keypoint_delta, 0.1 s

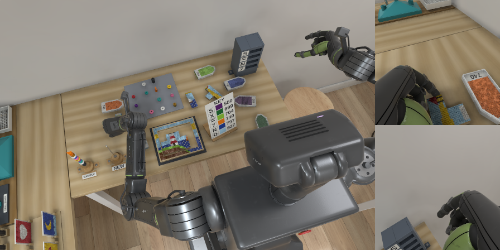R 360 710 625, -64 65 42, 55 0 84, 47, tips 15 4 124, 15 89 126, 6 44 74, -10 40 66, -21 39 59. L -345 1026 512, -12 86 49, 96 -1 26, 33, tips 15 -13 124, 15 -78 125, 6 -43 68, -10 -40 60, -21 -39 55. Base. Camera 1044, -3 90 43, 100 4 0

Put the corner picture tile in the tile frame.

R500500500498500496503500504t500500500i500501500m500500500l500500500 L503491500487500495515500505t501489499i501511499m500500497r500499497l500499498
